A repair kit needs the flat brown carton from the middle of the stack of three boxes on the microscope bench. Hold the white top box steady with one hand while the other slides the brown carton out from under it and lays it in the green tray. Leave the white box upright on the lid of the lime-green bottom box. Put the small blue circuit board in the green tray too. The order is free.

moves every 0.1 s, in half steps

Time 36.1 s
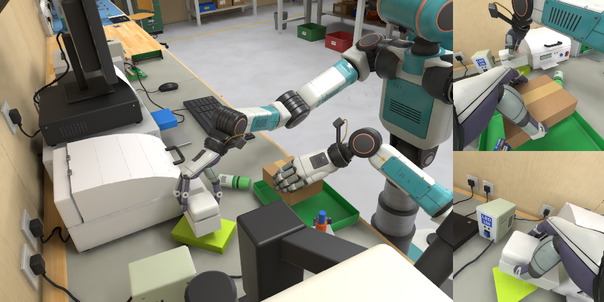C533 R472646411501591460408485465069t515505622i521591622m504587623r488587619l473585606e544631501 L537652441470584546593515533093t516512620i521398618m503394622r487390617l471396597e633650378

R503530501 L524556530499506503500
R503528501 L514560517i499500500
R500522500 L508554507t495491501m502506501l500503502
R500514500 L505542504e518510504
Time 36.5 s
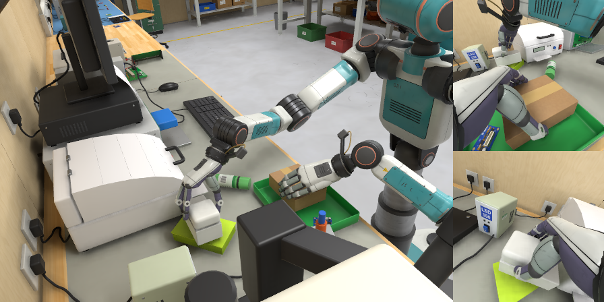C533 R472652410501591459408485464069t515505622i521591622m504587623r488587619l473585606e545634501 L541664446470583546594517531093t516513620i521398618m504394622r487391618l471396597e639656381

R501510502 L504528502
R501506502t500511499i500495501m500498500r500499500 L501516502t496495501m501503501r500503501l500502501
R501502502t501500500i500501500m500499500r500499500 Lt500500499i501500500m499500500r500499500l501500500
Rt500499500m500501500r500501500l500501500 L500500500i500499500m500499500l500499499
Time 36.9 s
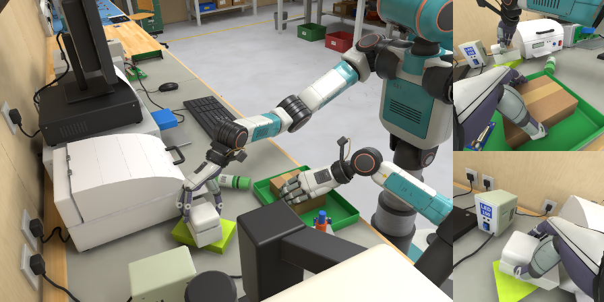C533 R472654411501591459408485464071t515505623i521593622m504587623r487587619l473585606e545635501 L541668446470583547594516531093t516513620i521398618m504393622r487390617l471396597e641657382

Lt500501499i500499499m500499499r500500499
Rt499500500i499500500m500502500r500502500l500502499 Li500498499r500500499l500499499
Rt500499500i500501500m500502500r500502500 Lt499501500i500498499m500499499r500499499l500499499
Rt500496500i500504499m500505500r500506500l500505498 Lt500504498i500494497m500495497r500495497l500495496
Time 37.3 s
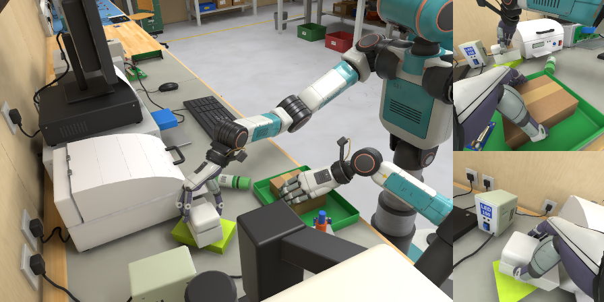C533 R472654411501591459408485464074t515503623i520594622m504589623r487589619l473587605e545634501 L541669446470583546594517531093t517515619i521397618m503392621r487388616l471394595e641657382

Rt500493499i501506499m500508500r500509500l500509497 Lt499509495i500489494m501489493r500492495l500492494
Rt500491499i501507498m500511500l500509497 Lt498508496i500490495m501491494r500494496l500494496
Rm500510500r500507500l500508496 Lt498505498l500497497
Ri500502499r500505500l499506497 Li500497498m500499499l500499499
